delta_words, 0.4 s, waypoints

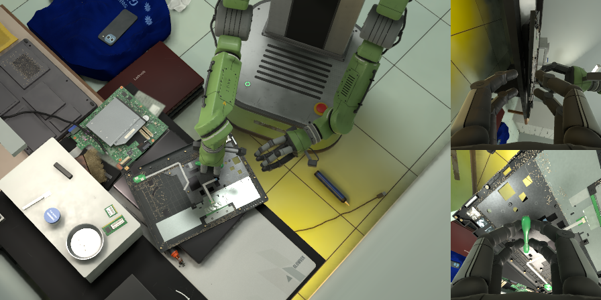R 15 1614 632, 0 100 1, -12 1 -99, 8, tips 19 -11 146, 18 13 146, -18 11 146, -18 -10 146. L 164 1639 654, -88 20 -44, -18 -98 -9, 28, tips 18 22 146, 18 -22 147, -18 -22 147, -18 22 147. Camera 1671, 3 92 39, 100 -3 0

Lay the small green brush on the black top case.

R left 1 down 8 near 1 tipaway 0 close 8t500504498i500493498m500494497r500506497 L right 0 open 1t500500500m500501500r500500500
